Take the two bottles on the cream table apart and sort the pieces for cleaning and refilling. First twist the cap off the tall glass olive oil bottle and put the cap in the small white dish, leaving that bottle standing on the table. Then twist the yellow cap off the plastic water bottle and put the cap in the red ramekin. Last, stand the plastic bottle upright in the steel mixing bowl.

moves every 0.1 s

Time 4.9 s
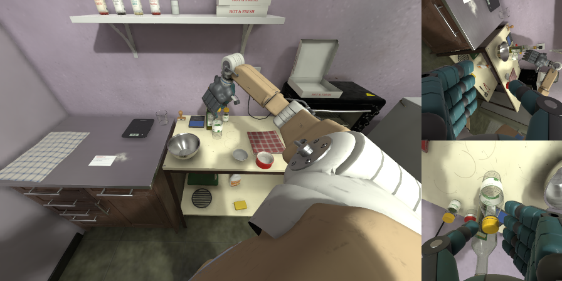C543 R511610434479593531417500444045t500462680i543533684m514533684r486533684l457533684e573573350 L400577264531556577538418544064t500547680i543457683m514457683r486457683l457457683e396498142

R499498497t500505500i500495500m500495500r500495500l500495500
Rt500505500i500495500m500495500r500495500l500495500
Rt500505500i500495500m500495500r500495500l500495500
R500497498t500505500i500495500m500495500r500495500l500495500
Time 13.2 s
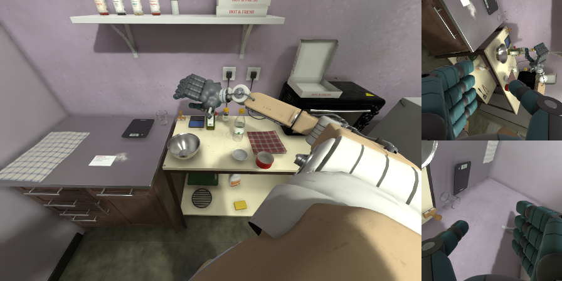C543 R475585416410522538466411470088t500441681i543555684m514555684r486555684l457555684e596577336 L399576265529554579537417543064t500547680i543457683m514457683r486457683l457457683e396500141

R501498499 L483489505509491499500
L477488505511488499500e495527487
L471489504512486499500e496530485
L467491502511483498500e496536484
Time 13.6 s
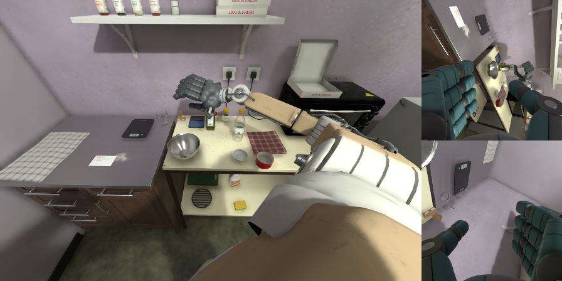C543 R475585416410522538466411470088t500441681i543555684m514555684r486555684l457555684e596577336 L389572270515540590529411535064t500547680i543457683m514457683r486457683l457457683e394511135

L463495498510481496500e497542483
L462499494509480496500e499546484
L462507490507480495500
L464515487504480493500
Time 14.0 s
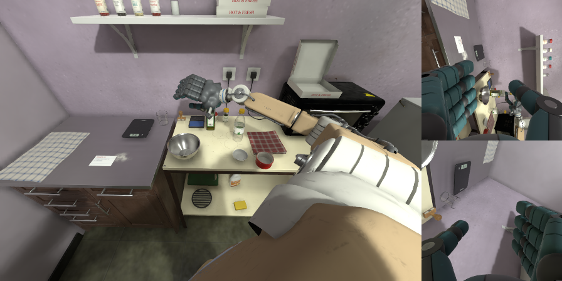C543 R475586416410522538466411470088t500441681i543555684m514555684r486555684l457555684e596577336 L371573270490528595513405529064t500547680i543457683m514457683r486457683l457457683e393531128

L469522485501481491500e505551489
L477527483498483490500e506549492
L485532483496486490500e509548494
L493535484495489489500e510546497
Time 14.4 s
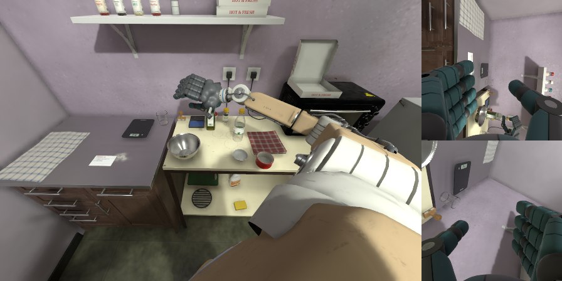C543 R475585417410522538466411470088t500441681i543555684m514555684r486555684l457555684e596577336 L360585264471532590492405532064t500547680i543457683m514457683r486457683l457457683e397552124

L500534487495492488500
L506531489495495489500
L509528492495497490500
L510523494495498491500
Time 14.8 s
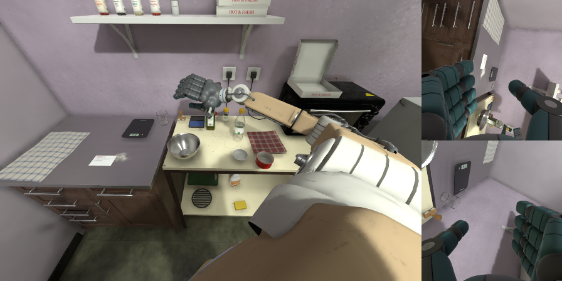C543 R475585417410522538466411470088t500441681i543555684m514555684r486555684l457555684e596577336 L361599261469542585476410536064t500547680i543457683m514457683r486457683l457457683e401568124

L510517496496500493500
L508510497498500495500
L505504497
L502500497499500499500
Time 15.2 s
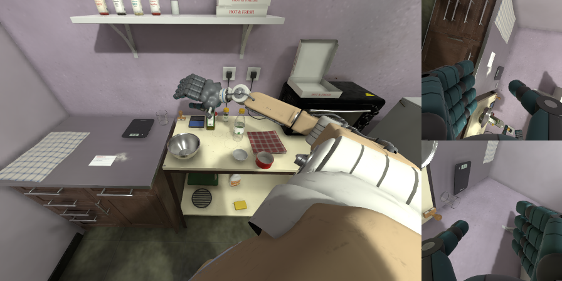C543 R475585417410522538466411470088t500441681i543555684m514555684r486555684l457555684e596577336 L365606260473548583467414539064t500547680i543457683m514457683r486457683l457457683e404575124

hold
hold
hold
hold
hold
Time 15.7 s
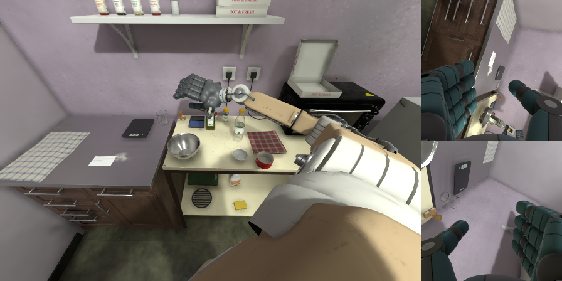C543 R475585417410522538466411470088t500441681i543555684m514555684r486555684l457555684e596577336 L365606260473549583467414540064t500547680i543457683m514457683r486457683l457457683e403574125

L501497497
L501496496
L501497497
hold
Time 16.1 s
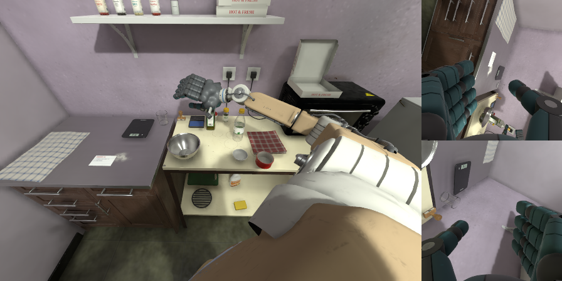C543 R475585417410522538466411470088t500441681i543555684m514555684r486555684l457555684e596577336 L365606259473549583467414540064t500547680i543457683m514457683r486457683l457457683e403572124

hold
hold
R501498498500500501500
R502499494497501503500
R503502489493503507500
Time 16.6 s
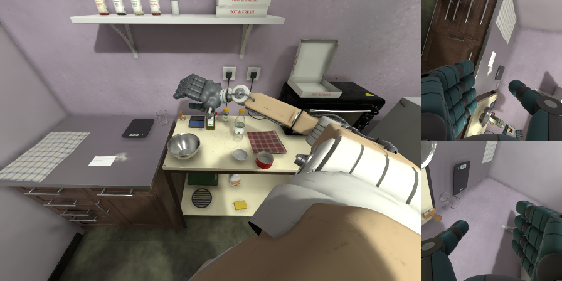C543 R475585416410521538467410472088t500441681i543555684m514555684r486555684l457555684e597577335 L365606259473549583467414540064t500547680i543457683m514457683r486457683l457457683e403572124

R505504483489505511500
R508505478486507515500
R512506475482508518500
R517507473479509521500
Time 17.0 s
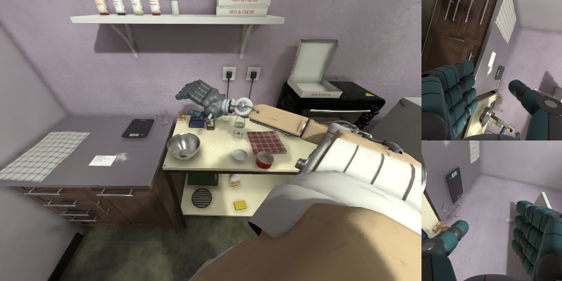C543 R479588408411511544486401495088t500441681i543555684m514555684r486555684l457555684e604578328 L365606259473549583467414540064t500547680i543457683m514457683r486457683l457457683e403572124

R521507473477511522500
R526506473476512523500
R529506474477512523500
R530506477478512522500
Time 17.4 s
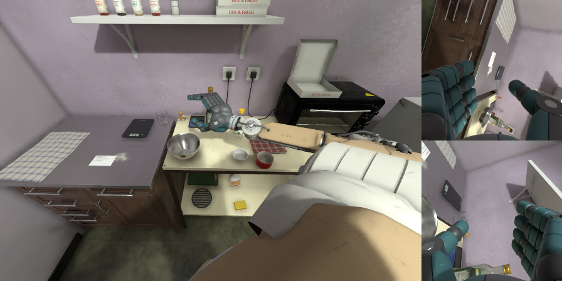C542 R490591397419499558522407529088t500441681i543555684m514555684r486555684l457555684e613578316 L365606259473549583467414540064t500547680i543457683m514457683r486457683l457457683e403573124

R529505480480511519500
R527505483483510516500
R523504487487509513500
R516502491491506509500
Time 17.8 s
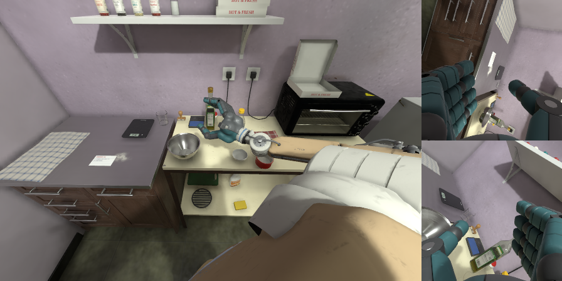C542 R501594390430497571549426546088t500441681i543555684m514555684r486555684l457555684e620576307 L364606260473549583467414540064t500547680i543457683m514457683r486457683l457457683e403573125

R508500496496503505500
R503499498499501501500
hold
hold
